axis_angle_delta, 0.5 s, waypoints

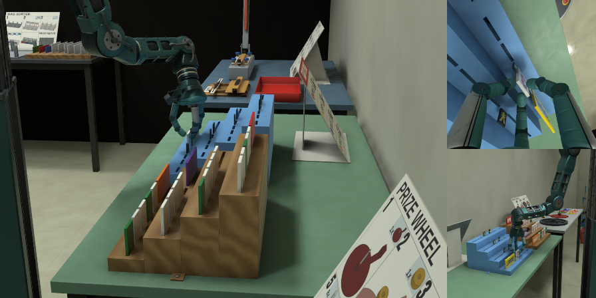R 399 133 74, -1 6 -100, -18 98 6, 22, tips 0 -20 152, 16 9 152, -16 10 152. Base. Camera 143 -1437 519, 21 93 -30, 97 -22 -1

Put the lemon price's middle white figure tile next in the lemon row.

position: -1.8 -17.2 6.5; rotation: -0.87 0.19 0.45 1.1; gripper: 3.3; thumb: 0.0 -0.4 0.0; index: 0.6 0.3 0.1; middle: -0.5 0.3 0.0
base: 0.0 0.0 0.0
